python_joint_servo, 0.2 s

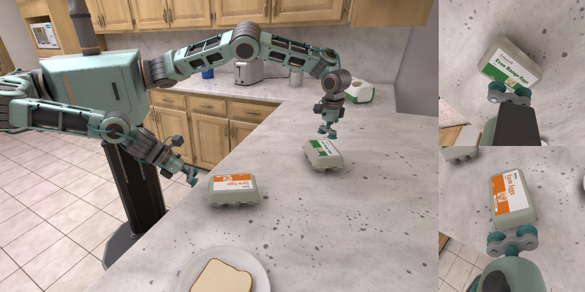R joints 96 -12 71 83 27 7 108, 469 286 89, 16 70 -70, 97 -22 0, 40. L joints 121 46 -54 52 -49 -52 80, 410 775 123, 0 0 -100, 99 17 0, 40. Torso joints 751. Camera 1056 246 517, -86 18 -48, 24 97 -6
right.servo_j([1.668, -0.204, 1.232, 1.444, 0.466, 0.118, 1.891])
right.gripper.move(0.040)
left.servo_j([2.120, 0.797, -0.945, 0.900, -0.863, -0.899, 1.396])
left.gripper.move(0.040)
torso.move(0.751)

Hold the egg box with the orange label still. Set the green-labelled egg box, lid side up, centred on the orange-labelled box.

right.servo_j([1.668, -0.205, 1.232, 1.442, 0.466, 0.117, 1.891])
left.servo_j([2.122, 0.795, -0.949, 0.905, -0.863, -0.895, 1.396])
